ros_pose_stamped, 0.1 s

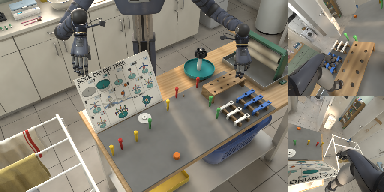R 545 -240 1195, 0 0 -100, 100 0 0, 96, tips 15 -12 123, 21 106 124, 4 106 125, -13 107 122, -28 104 102. L 382 525 992, -1 -1 -100, -100 -1 1, 53, tips 15 -13 124, 23 -81 125, 6 -81 125, -10 -40 66, -21 -39 60. Base. Camera 1545 81 1984, -71 -5 -71, -1 100 -5
right_pose: {position: {x: 0.5451, y: -0.2401, z: 1.1948}, orientation: {x: 0.707, y: 0.707, z: 0.000, w: 0.000}}
right_gripper: {position: 0.0960}
right_thumb: {thumb_x: 0.0150, thumb_y: -0.0121, thumb_z: 0.1231}
right_index: {index_x: 0.0211, index_y: 0.1057, index_z: 0.1242}
right_middle: {middle_x: 0.0040, middle_y: 0.1063, middle_z: 0.1253}
right_ring: {ring_x: -0.0125, ring_y: 0.1067, ring_z: 0.1216}
right_little: {little_x: -0.0282, little_y: 0.1044, little_z: 0.1022}
left_pose: {position: {x: 0.3825, y: 0.5252, z: 0.9915}, orientation: {x: 0.710, y: -0.704, z: -0.001, w: 0.005}}
left_gripper: {position: 0.0531}
left_thumb: {thumb_x: 0.0146, thumb_y: -0.0127, thumb_z: 0.1240}
left_index: {index_x: 0.0234, index_y: -0.0809, index_z: 0.1252}
left_middle: {middle_x: 0.0059, middle_y: -0.0808, middle_z: 0.1249}
left_ring: {ring_x: -0.0096, ring_y: -0.0399, ring_z: 0.0663}
left_little: {little_x: -0.0209, little_y: -0.0388, little_z: 0.0598}
base: {forward: 0.0000, left: 0.0000, turn_left: 0.000}

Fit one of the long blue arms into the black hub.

right_pose: {position: {x: 0.5453, y: -0.2401, z: 1.1945}, orientation: {x: 0.707, y: 0.707, z: 0.000, w: 0.000}}
right_thumb: {thumb_x: 0.0149, thumb_y: -0.0120, thumb_z: 0.1231}
right_index: {index_x: 0.0211, index_y: 0.1056, index_z: 0.1243}
right_ring: {ring_x: -0.0126, ring_y: 0.1067, ring_z: 0.1216}
left_pose: {position: {x: 0.4271, y: 0.5531, z: 0.9684}, orientation: {x: 0.806, y: -0.592, z: -0.001, w: -0.001}}
left_gripper: {position: 0.0533}
left_thumb: {thumb_x: 0.0147, thumb_y: -0.0129, thumb_z: 0.1240}
left_index: {index_x: 0.0234, index_y: -0.0807, index_z: 0.1252}
left_middle: {middle_x: 0.0059, middle_y: -0.0805, middle_z: 0.1249}
left_ring: {ring_x: -0.0096, ring_y: -0.0398, ring_z: 0.0662}
left_little: {little_x: -0.0207, little_y: -0.0388, little_z: 0.0598}
base: {forward: 0.0001, left: 0.0000, turn_left: 0.000}
